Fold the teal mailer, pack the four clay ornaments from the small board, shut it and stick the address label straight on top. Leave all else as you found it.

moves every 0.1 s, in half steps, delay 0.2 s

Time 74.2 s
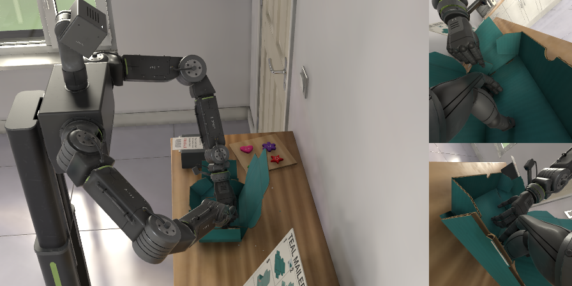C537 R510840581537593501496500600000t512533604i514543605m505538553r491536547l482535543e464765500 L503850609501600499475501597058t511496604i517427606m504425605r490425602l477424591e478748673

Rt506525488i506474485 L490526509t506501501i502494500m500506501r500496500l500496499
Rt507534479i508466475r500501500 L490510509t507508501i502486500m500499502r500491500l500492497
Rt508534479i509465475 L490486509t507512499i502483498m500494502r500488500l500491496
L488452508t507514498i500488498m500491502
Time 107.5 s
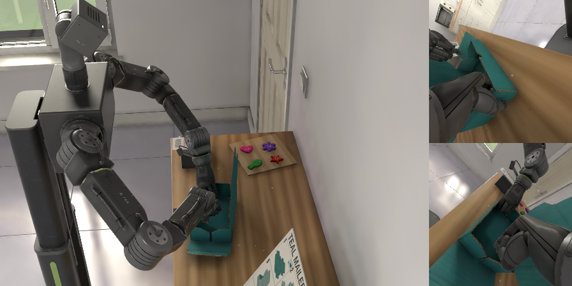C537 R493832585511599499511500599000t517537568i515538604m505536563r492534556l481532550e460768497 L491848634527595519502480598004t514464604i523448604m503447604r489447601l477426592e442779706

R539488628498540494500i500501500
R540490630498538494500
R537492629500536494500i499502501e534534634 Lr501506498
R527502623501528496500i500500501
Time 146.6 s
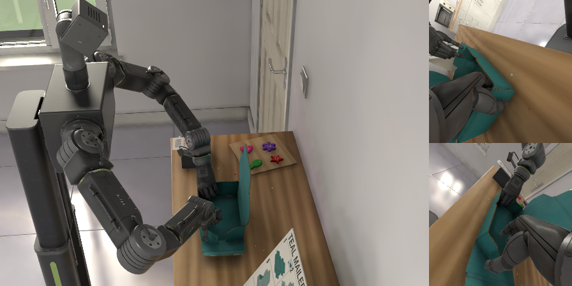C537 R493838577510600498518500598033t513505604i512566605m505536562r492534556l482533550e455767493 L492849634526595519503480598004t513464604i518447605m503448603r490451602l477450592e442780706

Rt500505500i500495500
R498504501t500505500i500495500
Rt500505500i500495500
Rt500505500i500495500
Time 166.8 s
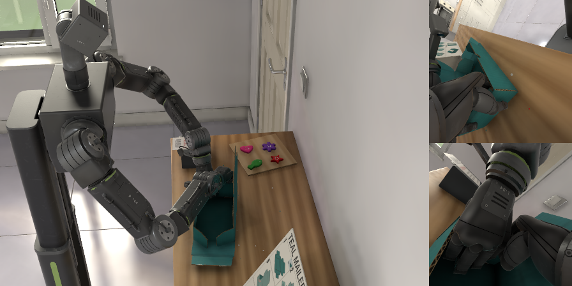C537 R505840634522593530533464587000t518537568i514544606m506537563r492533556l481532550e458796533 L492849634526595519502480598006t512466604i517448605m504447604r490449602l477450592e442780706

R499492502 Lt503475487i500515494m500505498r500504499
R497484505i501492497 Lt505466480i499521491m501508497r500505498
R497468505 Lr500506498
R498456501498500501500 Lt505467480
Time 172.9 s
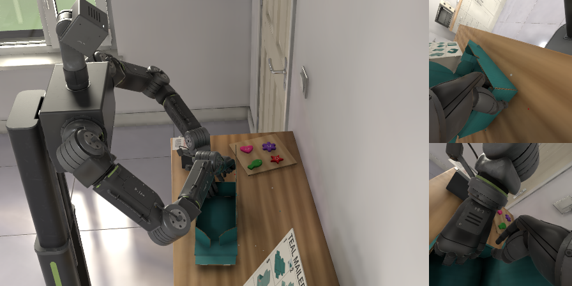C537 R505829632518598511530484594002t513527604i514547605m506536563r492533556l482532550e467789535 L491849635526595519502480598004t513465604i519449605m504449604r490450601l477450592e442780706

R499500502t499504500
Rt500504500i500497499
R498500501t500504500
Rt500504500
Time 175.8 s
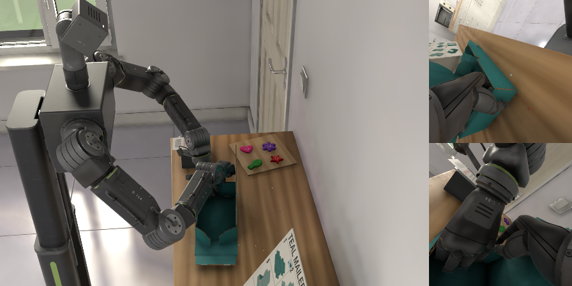C537 R506834633520595523528472592000t512533604i515542605m506537557r492534551l482534546e463792533 L491849635526595519502480598006t513466605i517448605m504448603r490450602l477450592e442780706

R498532499t501504499i501494498m500500501r500500501
R500532500l500500501 Lm500500501l500501500
Rm500500502 Lr500502499
Ri501490497r500500501 Lm500499501
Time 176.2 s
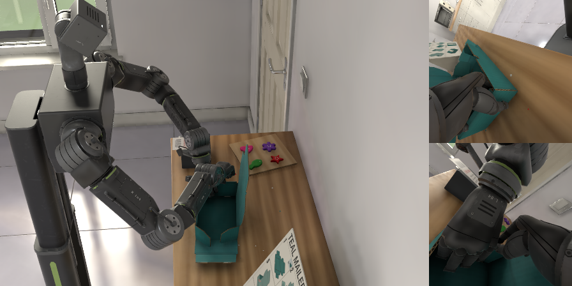C537 R505835634520595524527471592000t511538602i514544606m506537557r492534551l482534546e463792534 L491849635527594519502479598006t513467605i517448605m504448603r490450602l477449592e442780706

Rt502502500 Lt502489496
hold
hold
hold
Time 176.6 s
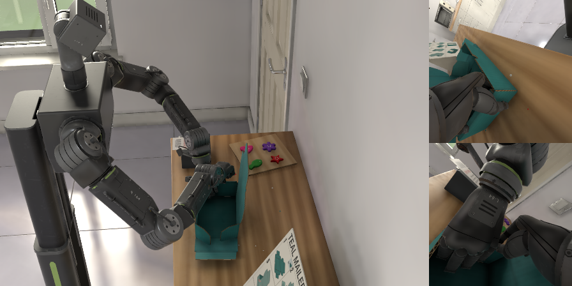C537 R505836634520595524527471592000t510538602i514545606m506537559r492534552l482534547e463792534 L491849635527594519502479598007t513467605i517448605m504447604r490450602l477450592e442780706

R501516498
R501502498
R501488498
R499478498
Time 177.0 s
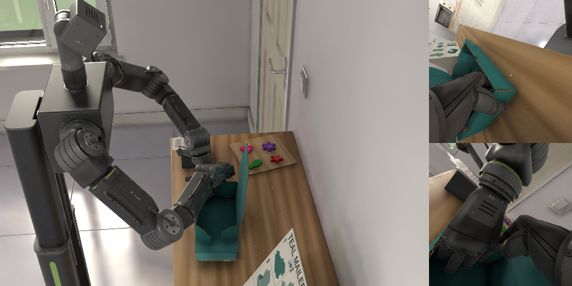C537 R505835634520595523528472592000t510536603i514543605m506537559r492534552l482534547e463792534 L491849635526595519502479598007t513467605i517448605m504447604r490450602l477450592e442780706

R498480499t503506498i501492497
Rt503508498i501491497
R496494499
hold
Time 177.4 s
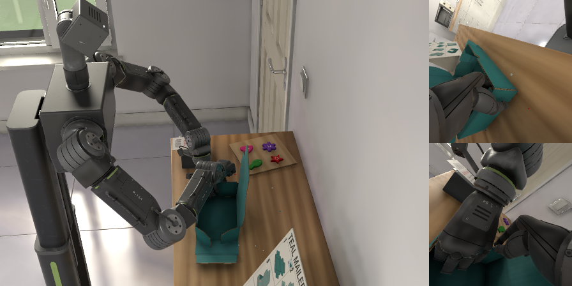C537 R506833633520595523528472592000t510535604i514541605m506537559r492534552l482534547e464792533 L491849635526595519502479598006t513466605i518448605m504447604r490450602l477450592e442780706

Rt504512496i502488495
R498496494t504512496
R492482471498498499500t504505498i501495498
R486468444495496497500t503489501i497509501m500500502r500500502l500500501
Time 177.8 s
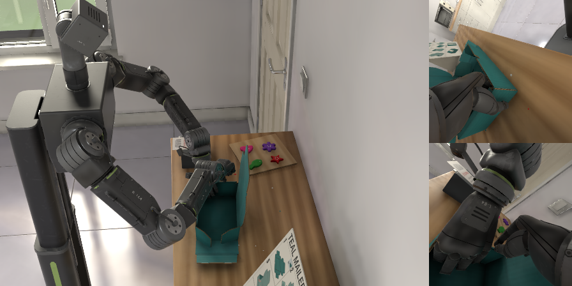C537 R505832633520595523528472592000t510537603i517541605m506537559r492534552l482534547e464791533 L491849635526595519502479598006t513466605i518448605m504447604r490450602l477450592e442780706

R481470414489492491500t502479501i495520500m500500503
R478480396483486484500t502480501i497520500l500500501
R478492386476482482500r500500502l500500501
R477496384474482481500i499506500
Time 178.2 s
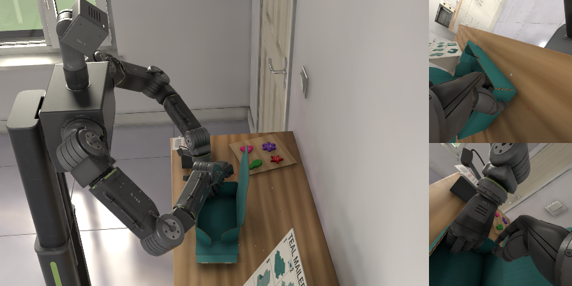C537 R503828621524595518523476594012t512522604i514557606m506537562r492534554l482534548e463787521 L491849635526595519502480598006t513466605i518448605m504447604r490450601l477450592e442780706

R479498383474482481500
R479498383474480481500l500500501
R481500383474482482500
R483504384477484484500l501499501
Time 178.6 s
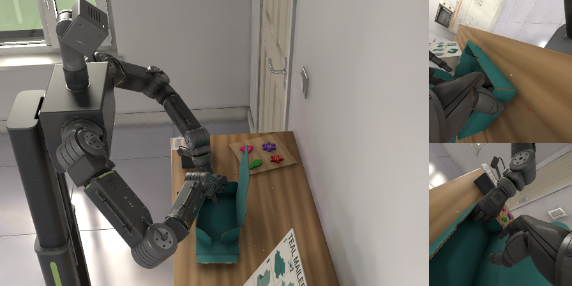C537 R500827600534594507510489599021t513516604i513563606m506537562r492534556l482534549e459779505 L491849635526595519502480598006t513466605i518448605m504447604r490450601l477450592e442780706

R489510391484488488500e466440431
R497514403e467448443
R500512435496498499500
R501506468
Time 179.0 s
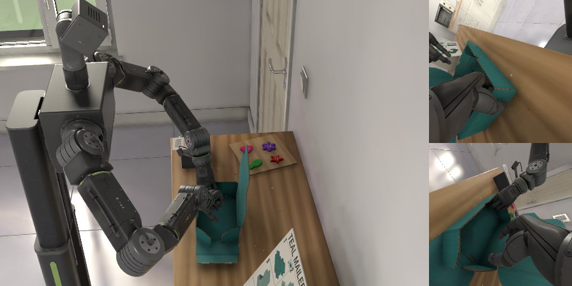C537 R499828581541591500501499600021t513516604i513563606m506537562r492534556l483533550e452769492 L491849635526595519502479598006t513466605i518448605m504447604r490450601l477450592e442780706

hold
hold
hold
hold
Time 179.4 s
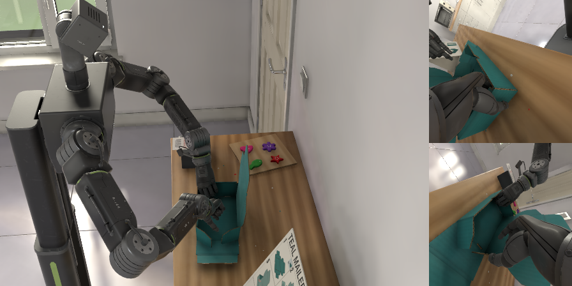C537 R499829577541591500501500600021t513516604i513563606m506537562r492534556l483533550e451767490 L491849635526595519502479598006t513466605i518448605m504447604r490450601l477450592e442780706

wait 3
R497500503
hold
R496498501
hold
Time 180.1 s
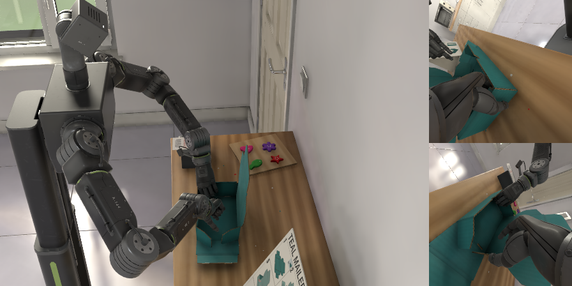C537 R499829577541591499502500600021t513516604i513563606m506537562r492534556l483533550e451768490 L491849635526595519502479598006t513466605i518448605m504447604r490450601l477450592e442780706

hold
R516528497500498500500
R534554496
R541568497
R535562498
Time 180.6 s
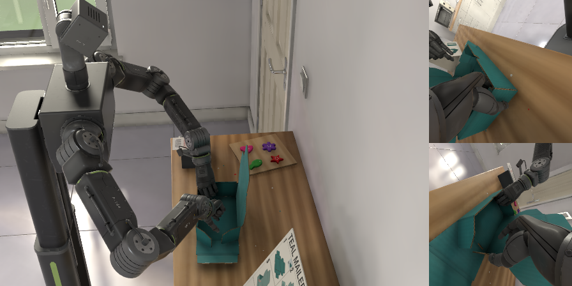C537 R501833577541591500501500600021t513516604i513563606m506537562r492534556l483533550e452769492 L491849634526595519502479598006t513466605i518448605m504447604r490450601l477450592e442780706

R518540499
hold
R499504498
hold
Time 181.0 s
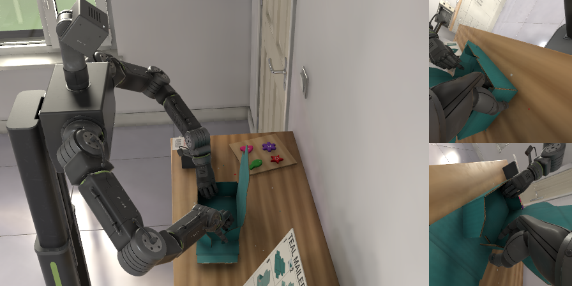C537 R506842576541591500501500600021t513516604i513563606m506537562r492534556l483533550e455772495 L491849635526595519502479598006t513466605i518448605m504447604r490450601l477450592e442780706

hold
Rt500503500i500496500
Rt500505500i500494500
Ri500494500
Rt500504500i500494500
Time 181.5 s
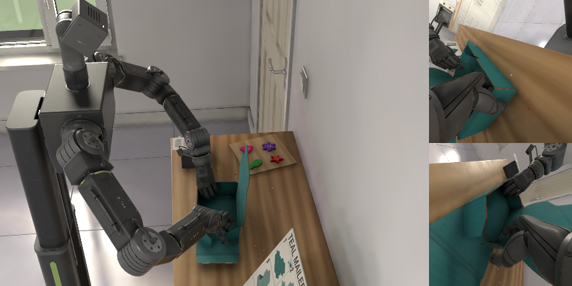C537 R506842576541591500501500600019t513517604i513561606m506537562r492534556l483533550e454772495 L491849635526595519502479598006t513466605i518448605m504447604r490450601l477450592e442780706

Rt500504500i500494500
Rt500504500i501494500
Rt500504500i501493500
Rt500504500i501493500
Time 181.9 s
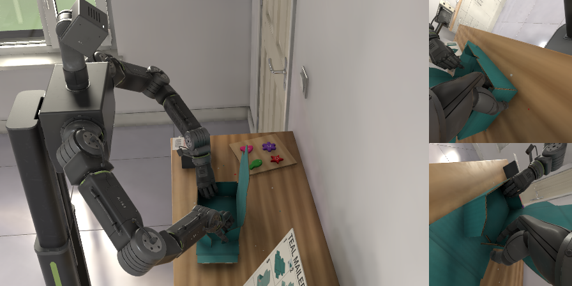C537 R506842576541591500501500600010t513522604i513554606m506537562r492534556l483533550e454772495 L491849635526595519502479598006t513466605i518448605m504447604r490450601l477450592e442780706

Rt500504500i501493500
Rt500504500i501493499
Rt500504500
Rt500505500i500497499
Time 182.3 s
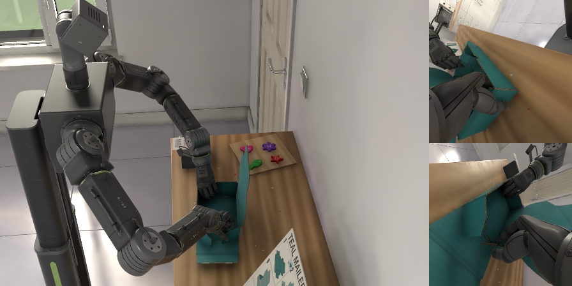C537 R506842576541591500501500600003t513526604i514547606m506537562r492534556l483533550e454772495 L491849635526595519502479598006t513466605i518448605m504447604r490450601l477450592e442780706

Rt500501499
Rt501515494i502484493m500500499r500500498l500500499
Rt503527486i506471483m500500497l500500498
Rt505535480i508465474r500500497
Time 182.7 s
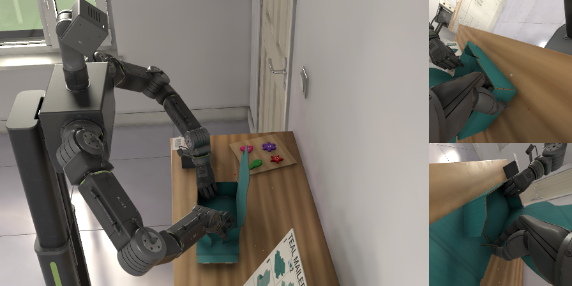C537 R506842576541591500501500600000t513530604i515543605m506537562r492534556l483533550e454772495 L491849635526595519502479598006t513466605i518448605m504447604r490450601l477450592e442780706

Rm500500497l500500498
Rt507534480i507468476m500500497r500500498l501500498
R498498501t508535479r500500498
Ri507469477m500500497r500500498l500500498
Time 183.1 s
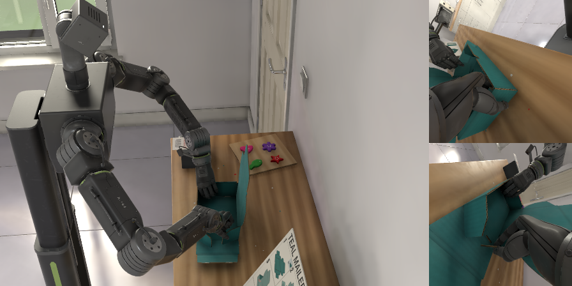C537 R506842576541591500501500600000t510531603i515539604m506537557r492534552l483533547e454772495 L491849634526595519502479598006t513466605i518448605m504447604r490450601l477450592e442780706

Rt509535479r500500498l500500498
hold
Rt509534479m500500498r500500498l500501498
R494498508
R492498517
R490500524499500498500m500501499r499501498l500501499
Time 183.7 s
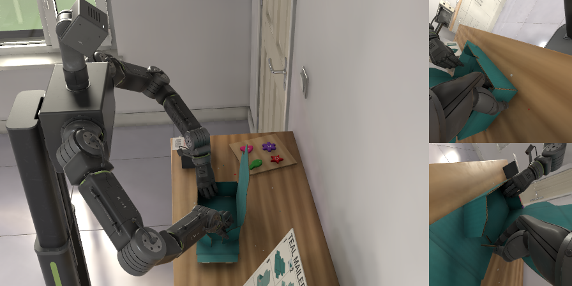C537 R506842577541591500501500600000t511531603i515540604m506537554r492534549l482534544e455772495 L491849634526595519502479598006t513466605i518448605m504447604r490450601l477450592e442780706

R490502524499498496500
R490510517500500492500
R488516510499500490500
R488524503500500492500
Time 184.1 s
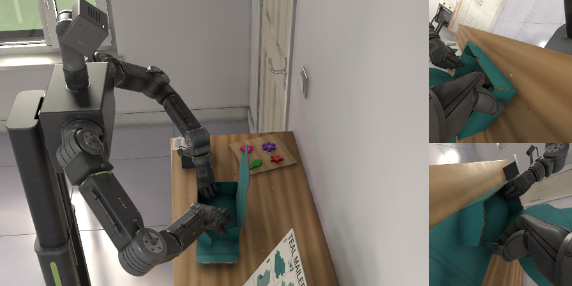C537 R505842580543590500500500600000t513532603i515540605m506538553r491535548l482535543e454774497 L491849635526595519502479598006t513466605i518448605m504447604r490450601l477450592e442780706

R492528500
R498524499499500496500
R501520498
Rt506533481i508467475r500501499
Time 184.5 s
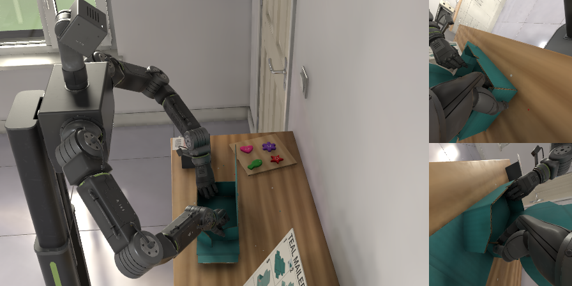C537 R504844581547588500500500600000t512532603i514541605m506538553r491535548l482535543e452777498 L491848634527594519502479598006t513466605i518448605m504447604r490450601l477450592e442780706

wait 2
Lt502480491i500511496m500502499
Lt504468483i499518493m500506498r500504499
Lt505465478i499520491m500507497
Li499521491r500505498
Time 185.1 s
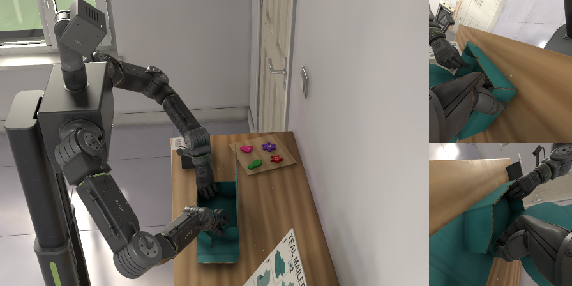C537 R504845581548588500500500600000t511532603i514540604m506538553r491536547l482535543e452778498 L491849635526595519502479598004t513465604i517448605m504448604r489450602l477450592e442780706

Ll500501500
Lt505466479
hold
Rt505526487i506474483
Rt502510497i502490496
Rt500499500i500501500
Rt500499500
Rt501499500i499502500
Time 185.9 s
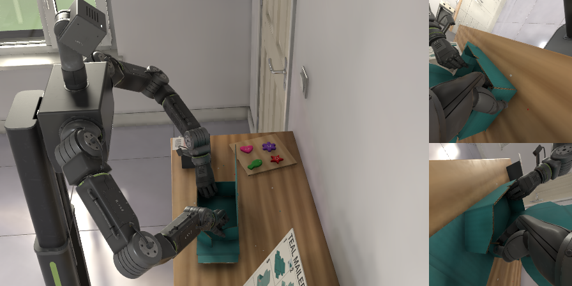C537 R504846581547588500501500600000t510530604i515541605m506538553r491536547l482535543e452778498 L491849635526595519503480598004t513464604i517448605m503448604r489451601l477451592e442780706

Rt501499499i499504500
Rt502496500i499511501m500500501r500499501l500500501
Rt503493500i498517499m500499505r500498503l501498502
R498500501i498515499m500500505r500499505l500499504
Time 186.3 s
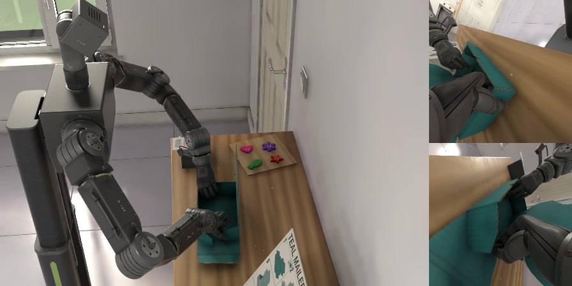C537 R504847581547588500500500600001t511527603i514542605m506538553r491535547l482535543e452778498 L491849635526595519503480598004t513464604i517448605m503448604r489450601l477451592e442780706

Rt501498501i499508500m500500503l500499503
Rt500502501i499501501m500499503r500500502
Rm500499503r500500502l500500501
Rt500502500m500499503l500500501
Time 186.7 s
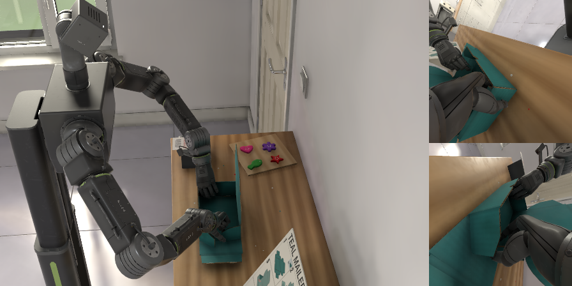C537 R504847581547588500500500600012t513522604i513556605m506537558r492534552l482533547e452778498 L491849635526595519503480598004t513464604i517448605m503448604r489451601l477451592e442780706

Ri500499500r500500502l500500501
Rm499500502r500500502l500500501
Rl501500501
R496494499r500500502l501500501
R487464499m500501501l500500501
R478434504502500501500l500500501 Lt504467479i500522490l500499500
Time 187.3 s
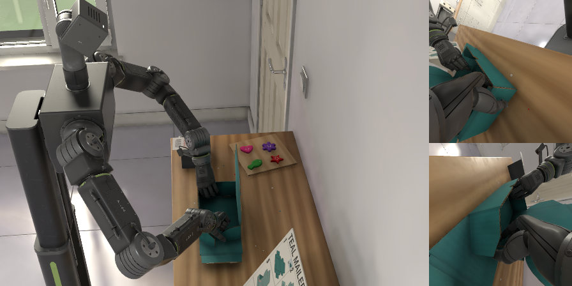C537 R504847581547588500500500600009t513524604i513555605m505536562r492534555l482533548e452778498 L491849635526595519503480598004t513464604i517448605m503448604r489451601l477451592e442780706

R479420527508502506500l500500501
R485428550516506512500
R495448576524510518500
R503464589531512520500 Ll500501500
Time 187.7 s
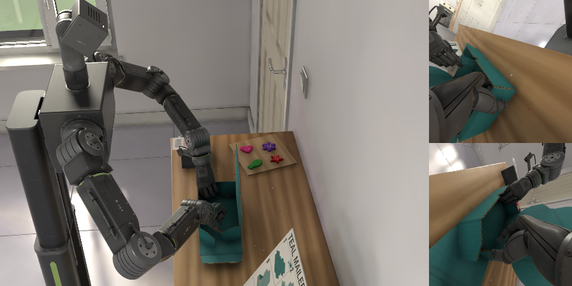C537 R501835584544590503502496600009t513524604i513555605m505537563r492534556l482533550e452775496 L491848634526595519503480598004t513464604i516448605m503448604r489451601l477450592e442780706

R507476596533514522500
R507478598533514522500
R505480598534514524500
R505480598533512522500
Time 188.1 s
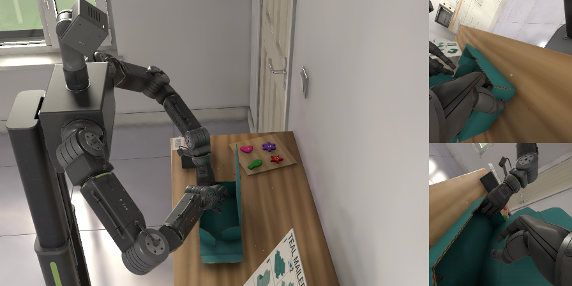C537 R502830601533593516511479597009t513524604i513554605m505537563r492534556l482533550e456781504 L491849635526595519503480598004t513464604i516448605m503448604r489451601l477451592e442780706

R508484602531512520500
R511490605526510518500
R512502607518508512500 Lt503467480l500499500
R514510598
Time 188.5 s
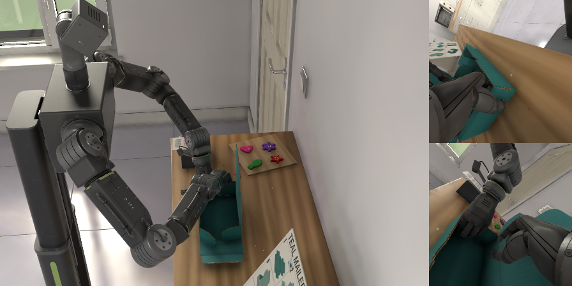C537 R503827619522592531522464591009t513524604i513554605m505537563r492534556l482533550e460788517 L491849635526595519503480598004t513464604i516448605m503448604r489451601l477451592e442780706

R509510568
R503504532
Ll500501500
hold
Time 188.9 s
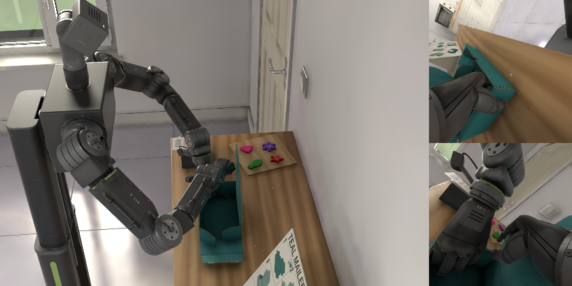C537 R505829633520592535525461589009t513524604i513554605m505537563r492534556l482533550e462792529 L491849635526595519503480598004t513464604i516448605m503448604r489451601l477450592e442780706

hold
hold
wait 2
R499500498
hold
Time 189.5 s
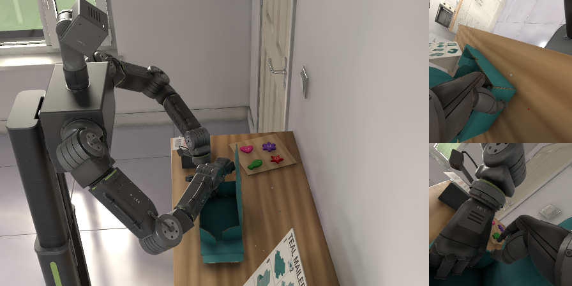C537 R505829633521592535525461589009t513524604i513554605m505537563r492534556l482533550e462792529 L491849635526595519502480598004t513464604i516448605m503448604r489451601l477451592e442780706

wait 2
R500500500500494500500t500503500i500497500
R501502502500490500500t500505500i501495500
R501504502
R501506502t500505500i501495500
R499506502t500504500i500495500
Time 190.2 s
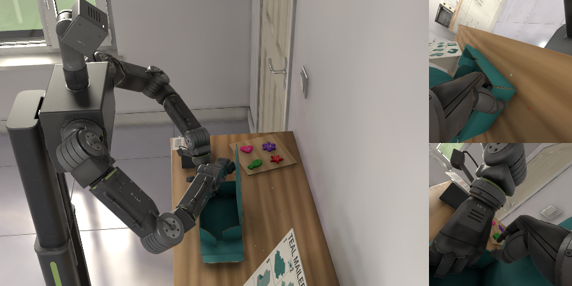C537 R506829633519592535521461590004t513527604i513551605m505537563r492534556l482533550e464790529 L491849635526595519502480598004t513464604i516448605m503448604r489451601l477451592e442780706

R497506503t500504500i500495500
R496508501t500504500i500495500
R498510501t500505500i501495500
R498512499t500505500
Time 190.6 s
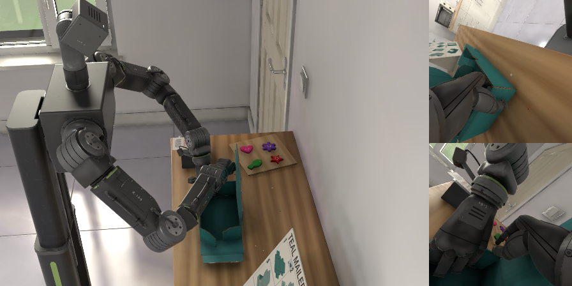C537 R506831634519592536521461590000t513532605i514546606m505537563r492534556l482533550e464790530 L491849635526595519502480598004t513464604i516448605m503448604r489451601l477451592e442780706

R498510499t501509497i502490496m500500499r500500499
R498510499t501514494i502485494m500500497r500500497l501500498
R498508499t500505498i500494498
R498506499i499494498m500500497
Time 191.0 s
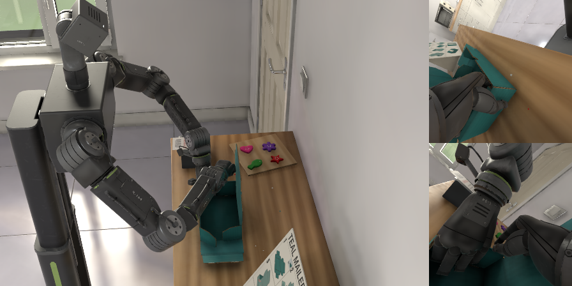C537 R506833634519592535521461590000t513535605i515543605m505537562r492534555l482533550e464790530 L491849635526595519502480598004t513464604i516448605m503448604r489451601l477451592e442780706

Ri498495498m500500497r500500498l500500498 Lt502467480i501523490l500499500
Rt501504498r500500498 L498498499
Ri501495498m500500498
Rt501504499i501499500m501500500r500501499
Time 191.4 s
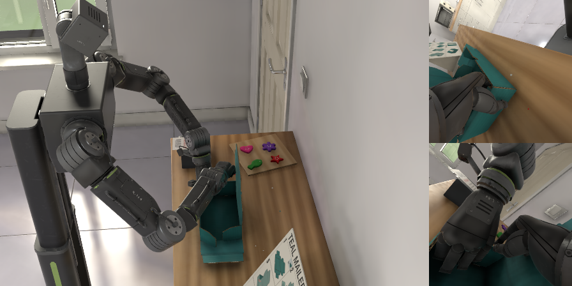C537 R506834634519592535521461590000t512534605i514542605m505537558r492534552l482533547e464791530 L491849635526595519502480598004t512464604i515448605m503448604r489451601l477451592e442780706

Rm500500501r500501501l500500501 Li501523489l500501500
Rm500500502r500500502
Rt500506498i500496499r500500501
Rm500499500r500500499 Li498521491
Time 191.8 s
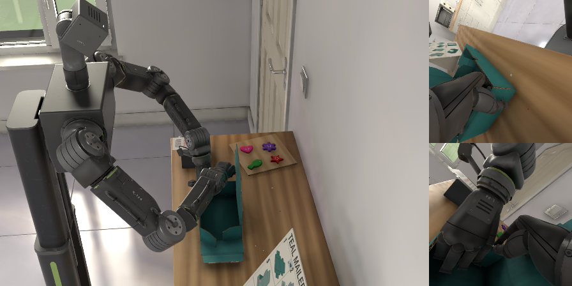C537 R506834634519592535521461590000t512533605i515543605m506537558r492535552l482533547e464791530 L491849635526595519502480598004t512464604i517448605m503449604r489451601l478451592e442780706

Rm500500499l500500499
Rt501505498 Li496519492m500505498
R498498499i501496498 Lt500465479i493515494m500504499
Ri501495498m500500499 Li494517493l499499500
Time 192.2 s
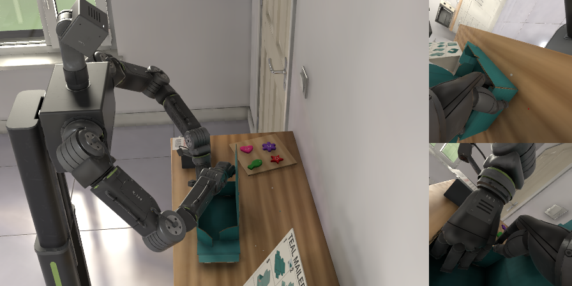C537 R506834634519592535521461590000t511534604i515543605m505537558r492534552l482533547e464791530 L491848635526595519502480598004t514466605i524449605m504450603r489451601l478452592e442780707

Ri501496499 Lt503467480i500522490m500505498
R498504499 L498504499
R498514499i501495498 L498512499
R496526501t501504499 L498518499
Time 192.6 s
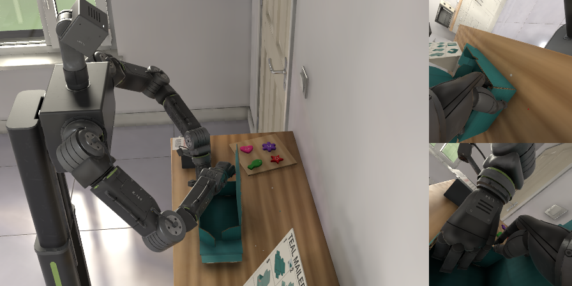C537 R506834634519592535521461590000t512535604i515543606m505537557r492534551l482533546e464791530 L491849635526595519502480598004t512464604i516448605m503449604r489451601l477451592e442780706

R496534501t501508497i501491496 L499522498
R499538502t502508497i501489495m500500501 L500522500
Rt503503499i500491496r500500501l501500501 Lt508463476i501520492m501505498r501502500l500501500
R503532503i499489496
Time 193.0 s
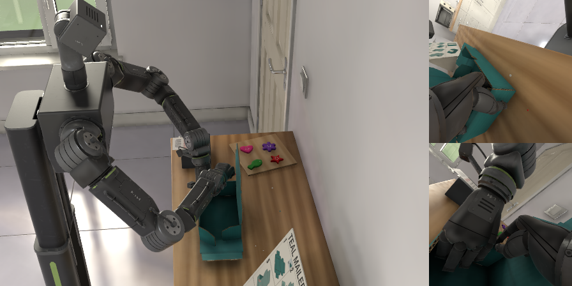C537 R505835634520591536520460589000t509539602i516545606m505537557r492534551l482533546e464791531 L491849634527594519502480598004t510466604i515449604m503450603r489452601l477451592e442780706

Rt504502500m500500501
Ri500487496
Rt504502501m500500501
Ri501487496 L499516502t503479491i500510497m500502499
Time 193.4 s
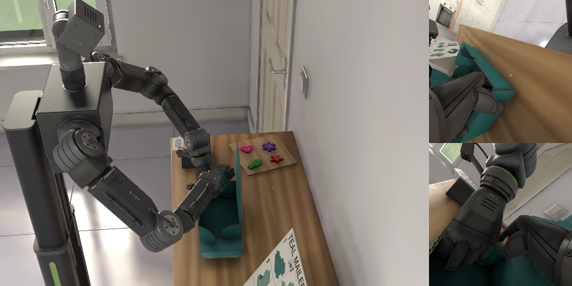C537 R505836633520591537520459589000t509540601i515547606m505537558r492534552l482533547e464791531 L491849634527594519502480598004t512466605i517450604m503451603r490453601l477451592e442780706

Ri502487495 L499510502t500500501i500501500m500501500r500501500
L499502502t500501500i500499500m500499500r500499500l500499500
L501496502t500501499i500498500m500498500r500498500l500498500
L501494504t500500499i500497500m500497500r500497500l500497500
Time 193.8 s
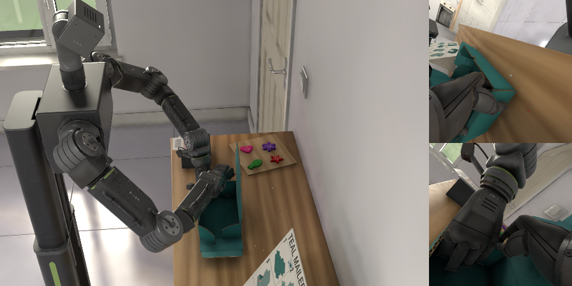C537 R505836633520591537520459589000t509541602i515547607m505537559r492534552l483533547e464791531 L491849634527594519502480598006t511469606i517451604m503451603r490453601l477451592e442780706

Lt500501499i500497500m500497500r500496500l500496500
Lt500502499i500497500
Li500497500m500501500
Li500499500m500502500l500499500
